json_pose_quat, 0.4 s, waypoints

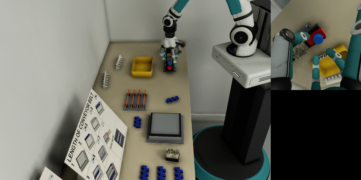R 335 -305 118, 0 0 -100, 91 -41 0, 52, tips 0 -36 147, 111 -36 131, 20 27 147, -19 27 147, -112 -37 129. Base. Camera 942 1064 1056, -20 -75 -62, -95 31 -6
{"arm": {"position": [0.335, -0.305, 0.118], "rotation": [0.000, -0.841, -0.541, 0.001], "gripper": 0.052, "thumb": [0.000, -0.036, 0.147], "index": [0.111, -0.036, 0.131], "middle": [0.020, 0.027, 0.147], "ring": [-0.019, 0.027, 0.147], "little": [-0.112, -0.037, 0.129]}, "base": [0.000, 0.000, 0.000]}

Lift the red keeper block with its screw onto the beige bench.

{"arm": {"position": [0.336, -0.306, 0.065], "rotation": [0.001, -0.841, -0.541, -0.003], "gripper": 0.049, "thumb": [0.000, -0.032, 0.146], "index": [0.113, -0.037, 0.129], "middle": [0.020, 0.026, 0.147], "ring": [-0.019, 0.027, 0.146], "little": [-0.113, -0.037, 0.130]}}
